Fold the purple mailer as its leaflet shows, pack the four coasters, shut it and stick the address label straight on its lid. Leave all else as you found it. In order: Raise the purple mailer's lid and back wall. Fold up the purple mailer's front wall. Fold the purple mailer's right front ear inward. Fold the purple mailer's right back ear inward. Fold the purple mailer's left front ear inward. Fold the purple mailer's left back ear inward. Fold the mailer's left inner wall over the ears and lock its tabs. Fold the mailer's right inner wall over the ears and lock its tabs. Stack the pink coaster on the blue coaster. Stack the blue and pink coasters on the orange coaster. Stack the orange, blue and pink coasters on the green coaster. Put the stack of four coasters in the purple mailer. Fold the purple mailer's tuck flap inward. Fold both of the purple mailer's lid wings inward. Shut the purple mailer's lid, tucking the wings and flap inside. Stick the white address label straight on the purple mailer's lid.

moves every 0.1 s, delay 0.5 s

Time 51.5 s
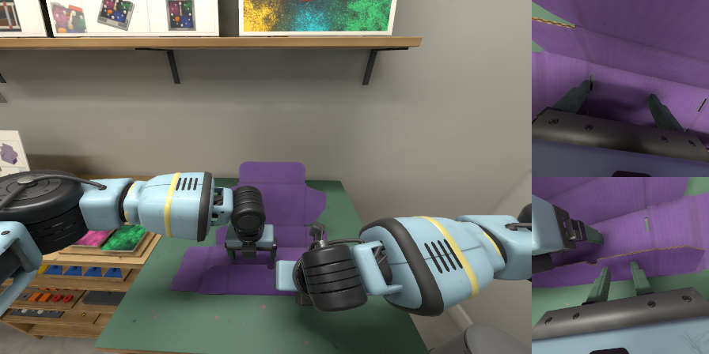C534 R515612310486588546599515503036e599553288 L490622326499599512600501497100e419548300 E502534

R498496468490498504500e507499497
R499507471488498506500e511506494
R499515474487498507500
R499512484491499504500
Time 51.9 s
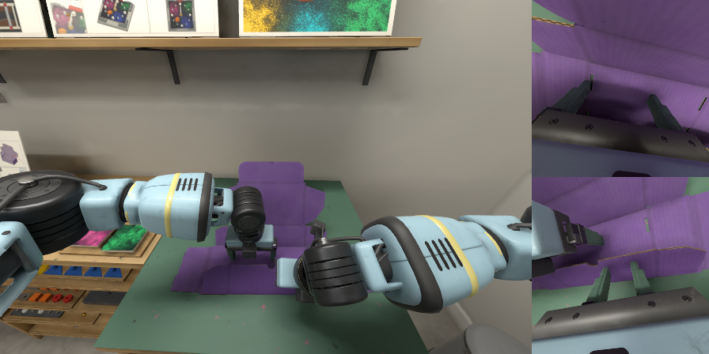C534 R515611309485588544599516503036e600553287 L490622326499599512600501497100e419548299 E502534

hold
hold
hold
hold
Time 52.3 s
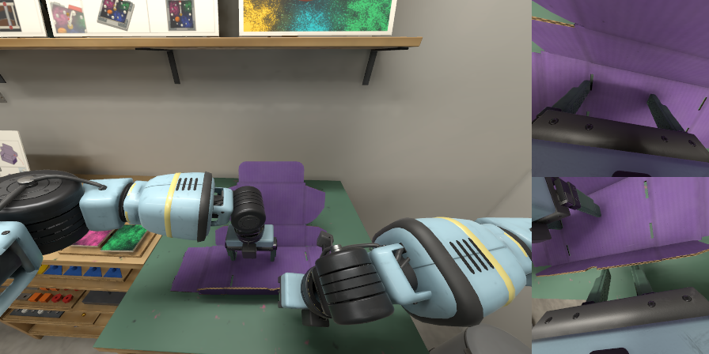C534 R515610297479592532598521503036e603552286 L490622326499599512600501497100e419548300 E502534

hold
R500501502
R501502503
hold
hold
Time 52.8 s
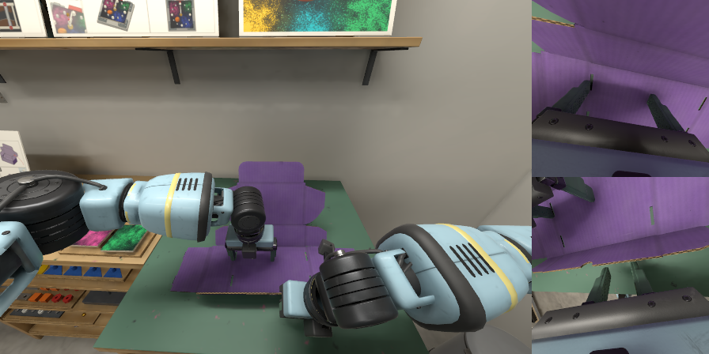C534 R514613293476594525597525502036e604555284 L490622326499599512600501497100e419548299 E502534

hold
R518501502498497508464e535498477
R536502503497493516500e563499451
R545502503496492520500e569501435
R538504502496494520500
R529506503497496520500
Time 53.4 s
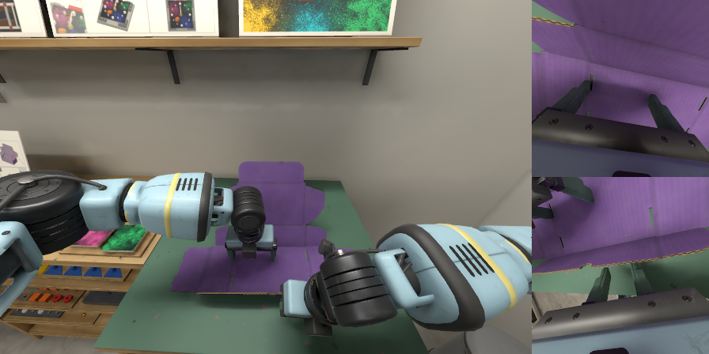C534 R515613293475594525597525502036e605555284 L490622326499599512600501497100e419548299 E502534

R524509502496496519500
R524509504496497518500
R520508516498499512500
R513506529
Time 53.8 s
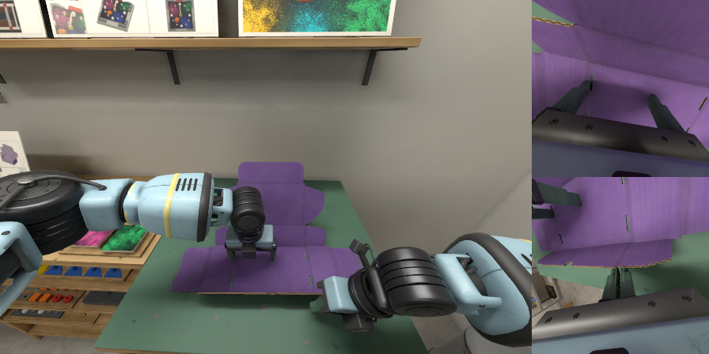C534 R529614293453587517588546508000e625555267 L490622327499599512600501497100e418548300 E502534

R500503531498500497500
R491501527496500491500
R483499523495501489500e478492539
R479498519494501488500e474489541
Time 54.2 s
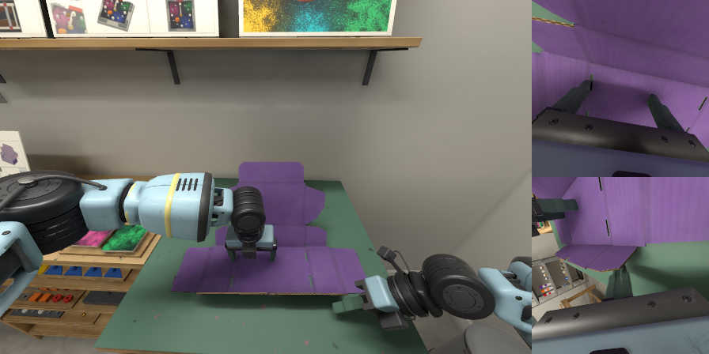C534 R540617294431571510572569509000e638558247 L490622327499599512600501497100e418548300 E502534

R476498518494501489500e471490540
R474499518495501490500
R474502509496500493500
R475504498497500496500
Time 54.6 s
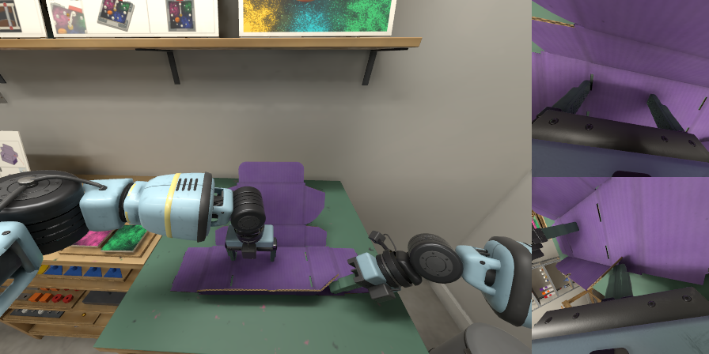C534 R539617306435575508576565506000e634559253 L490622327499599512600501497100e419548300 E502534

R479505491499500498500
R482504489
R485502490
R487501492
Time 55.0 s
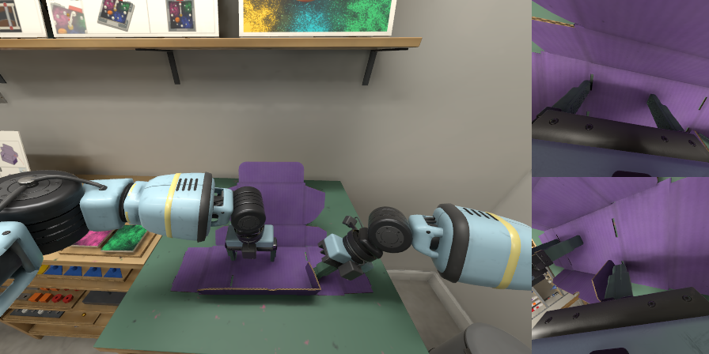C534 R530617312446584503584554501000e623555270 L490622327499599512600501497100e419548300 E502534

R492500496
R498500501
R507497518499500502500e503498498
R517494535499500506500e506501495
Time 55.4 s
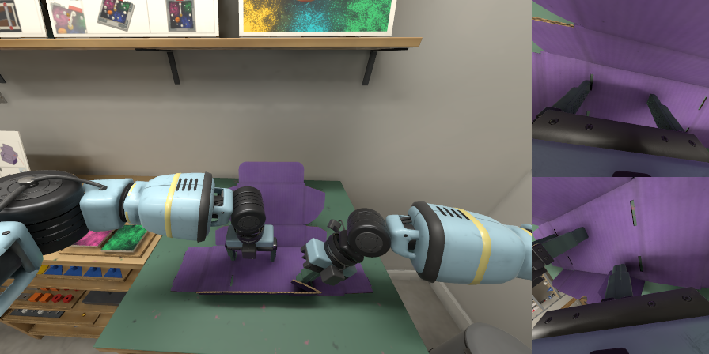C534 R521618309450587501587550500000e616555276 L490622326499599512600501497100e419548299 E502534

R529496543500500510500
R539501540500500512500
R549503534500500513500
R555502528500500514500
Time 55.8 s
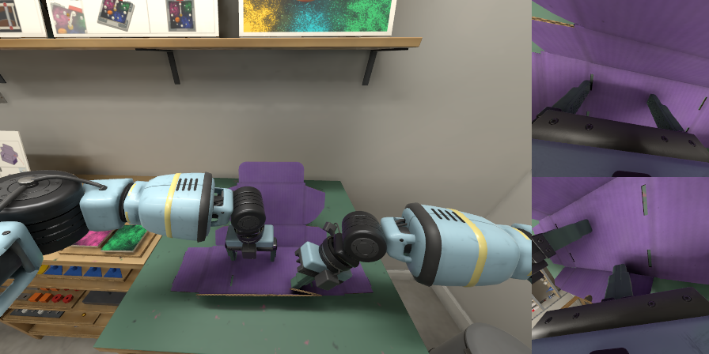C534 R518618307450586501586550500000e615555277 L490622326499599512600501497100e419548299 E502534

R549502531501501513500
R534503538501500511500e493513503
R514503542500500507500e479507520
R496502541e471505527
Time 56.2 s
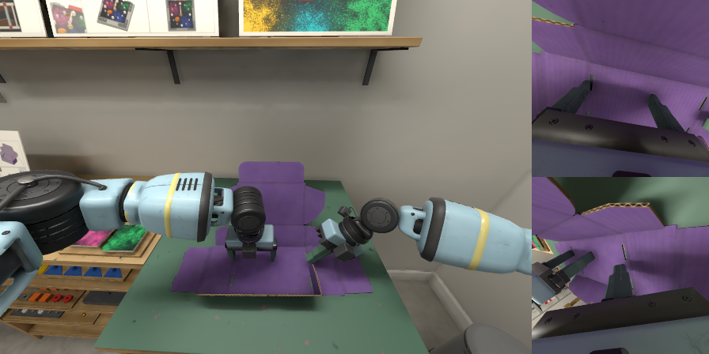C534 R529616323439579500579561500000e619558273 L490622326499599512600501497100e419548299 E502534

R483504522500500501500
R476506500501500501500
R482505487505500500500
R491501483509500498500
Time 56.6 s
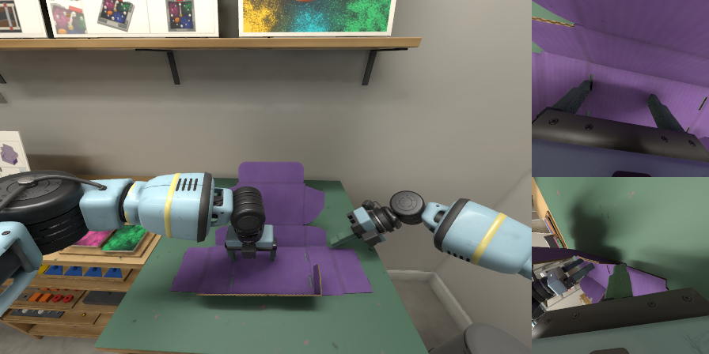C534 R550616338424565501565576500000e622566268 L490622327499599512600501497100e418548300 E502534

R493499481512501495500
R488499479513501494500
R482498479513501493500e514485489
R477498482513501491500
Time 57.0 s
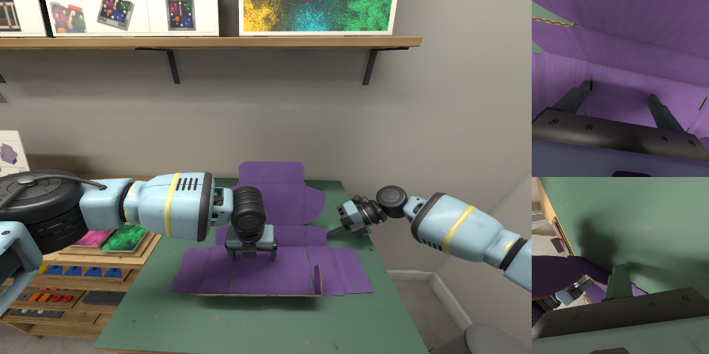C534 R543618344422563501563578501000e615568274 L490622326499599512600501497100e419547299 E502534

R473500483511502491500
R473503484508502491500
R473504492504502491500
R473504503501503492500
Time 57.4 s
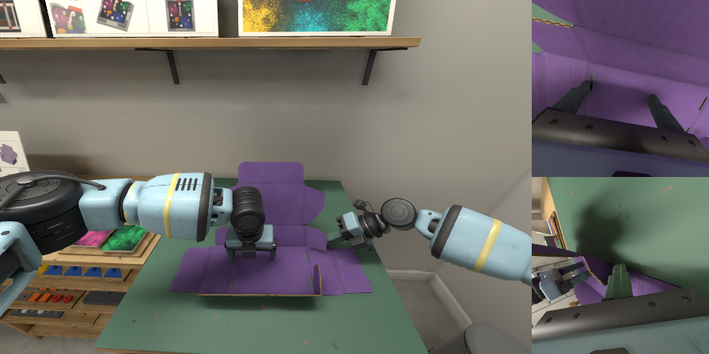C534 R540617336427567514568572513000e623566267 L490622327499599512600501497100e418548300 E502534

R474503509500503493500
R477502511499502493500e475494523
R483501510e480494517
R488501509500501498500
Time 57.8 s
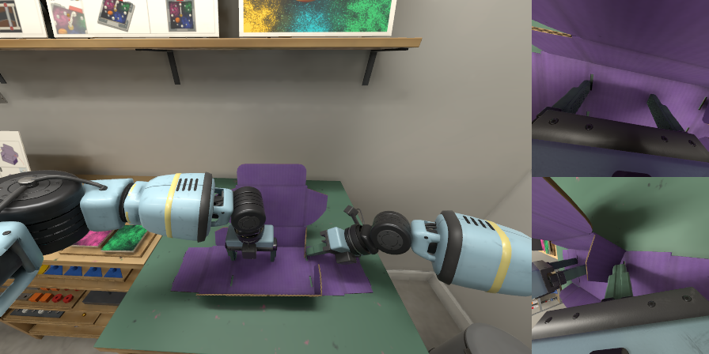C534 R529617329437573527578559521000e624559268 L490622327499599512600501497100e419548300 E502534

R494501506
R498502504
hold
hold
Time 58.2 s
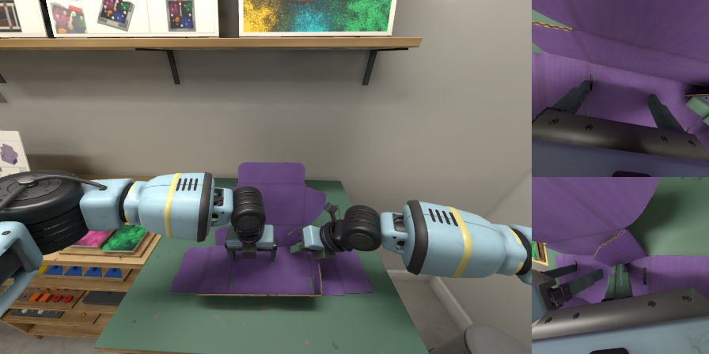C534 R519617331447579529584550518000e614557277 L490622326499599512600501497100e419548299 E502534

hold
R513498499497502495540 L499519497498502499460
R522496493493504489540 L499519497498502499460
R510496477489505483540 L499519497499502499460
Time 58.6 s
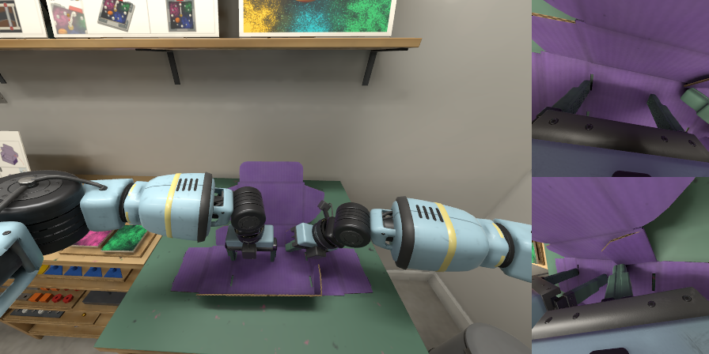C534 R517618333447580530585550518000e611557280 L490622327499599512600501497100e419548300 E502534

R497502504501499502540 L500501503500500500506
R495502517506497509540 L499501503
R503504510503499504539
hold
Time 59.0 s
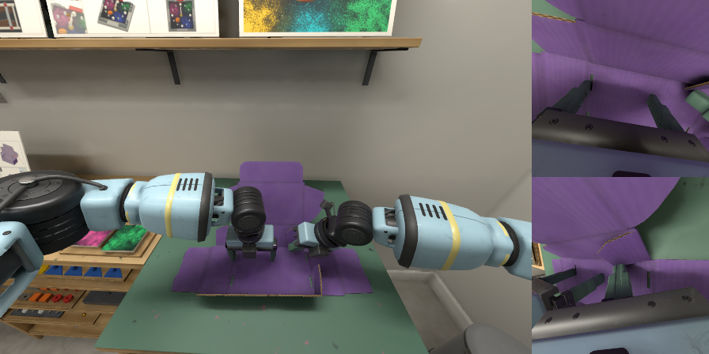C534 R520617332452583529588546515005e611556280 L490622326499599512600501496091e419548300 E502534

hold
R503507501499501500500
L501500500500500500460
L500497500500500500460
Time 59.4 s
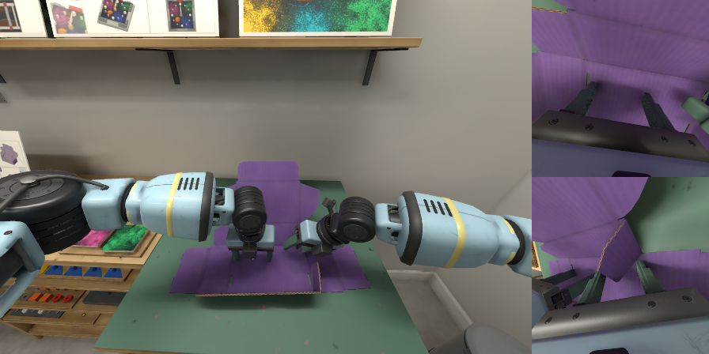C534 R521616332453584528588545514061e612555279 L490621326498599511600502496086e419548299 E502534

L498494500499499500460
L493493498497496499460
L486494494495494496460
L475495487493496490462
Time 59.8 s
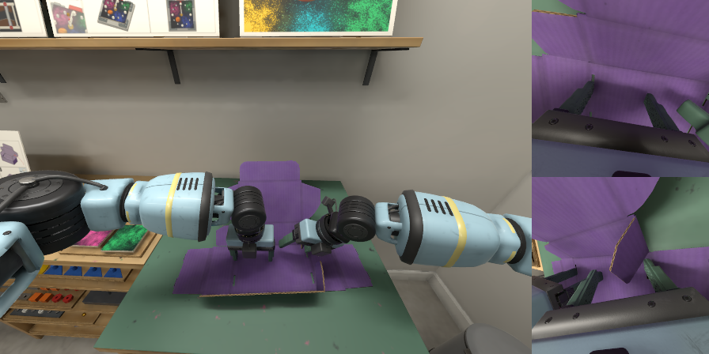C534 R520615332453583528588545514078e612554279 L490622326499599511600501496087e419548299 E502534

R502506497499500498500 L465496482493499483500e438504476
R501504491496499493500 L456498480497501479500e424503462
R500502484493499489500 L453499481501501478500
R500502478492501488500e486486510 L468500487501500485500
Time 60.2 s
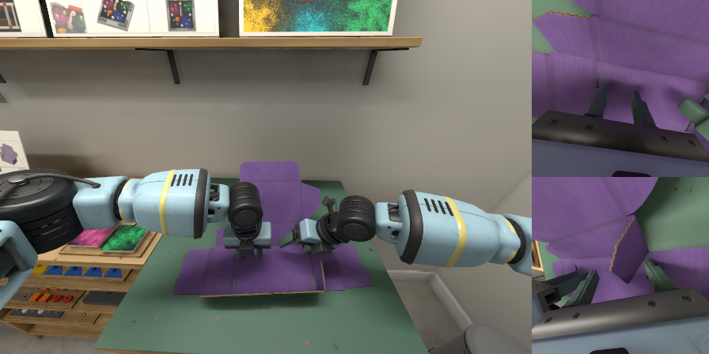C534 R521615332453583528588545514079e612554279 L489620326499600510600501499038e417547299 E502534

R500503475491502486500e484485511 L488500495
R497507477490503482500e469485518
R491509481490503478500
R489510489492503480500 L499501501500500500500
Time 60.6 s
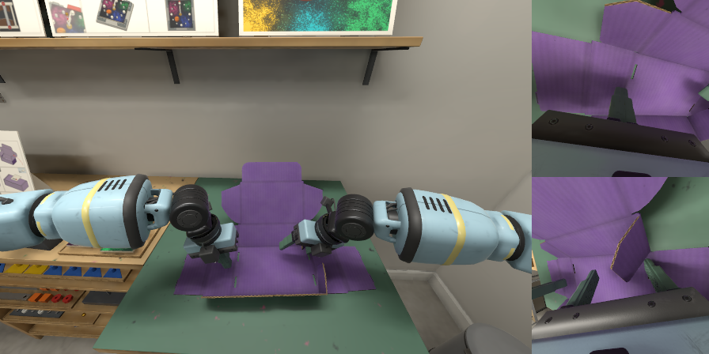C534 R521615331456586526590541514080e611553280 L474618319521598502598479503000e393548288 E502534

R492513495494502485500
R497513499497501492500
R500512500
R500512499
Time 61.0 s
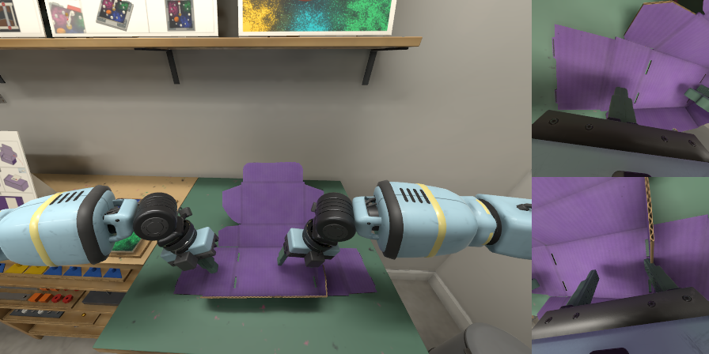C534 R520617320481597514598518506080e602547285 L466617315534594503594466502000e380551279 E502534

hold
L500501501
hold
hold
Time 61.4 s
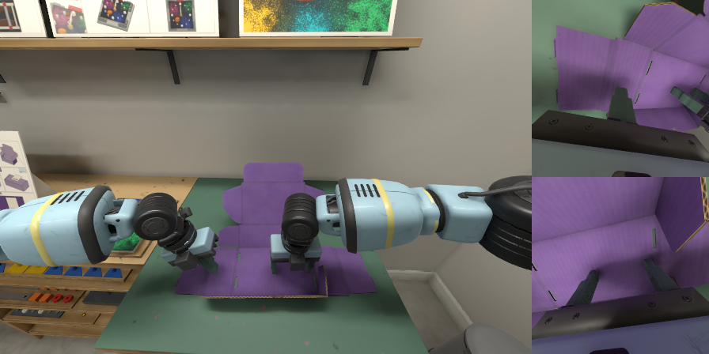C534 R517621318501600507600499502080e588545292 L466618316534594503594466502000e380551279 E502534

hold
hold
L500501502
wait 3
R500514500 L485501483502502489500e472502471
R500515500 L470502464504505478500e448508439
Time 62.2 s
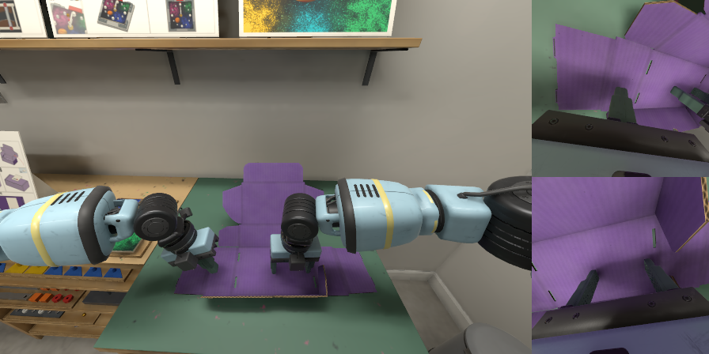C534 R517621319501600507600499502080e588546292 L466618315534594503594466502000e380551279 E502534

R500516500 L477504448506505475500e449512429
L501506441507503476500
L522503458506502482500
L530500488504501489500
L521500515502501495500
